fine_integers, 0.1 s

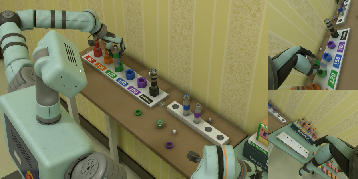R 317 -470 329, 0 0 -100, 100 0 0, 81, tips 13 -10 103, 18 89 104, 3 90 105. L 497 383 117, 0 -1 -100, -93 37 -1, 16, tips 13 -24 104, 20 -53 106, 5 -51 105. Base. Camera -212 -875 1237, 39 63 -67, 82 -57 -5
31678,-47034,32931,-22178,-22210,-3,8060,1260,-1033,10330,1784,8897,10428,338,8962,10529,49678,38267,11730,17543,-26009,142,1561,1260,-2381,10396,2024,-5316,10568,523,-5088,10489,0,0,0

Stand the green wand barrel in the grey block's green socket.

31700,-47034,32925,-22187,-22215,2,8060,1258,-1031,10331,1785,8896,10429,337,8961,10529,51073,40477,11250,17558,-26049,26,62,1342,-3207,10166,1895,-4597,10350,522,-4904,10426,6,-7,0
